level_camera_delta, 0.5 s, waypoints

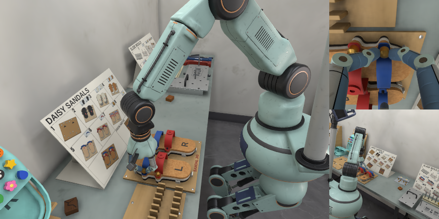R -74 537 472, 1 100 7, -73 -4 69, 78, tips 0 -15 146, 12 9 146, -96 56 128. Base. Camera 587, -1 54 84, 100 1 0

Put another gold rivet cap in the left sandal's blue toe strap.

R500500500500501500515t500487497i510506499m499501499 B500500500
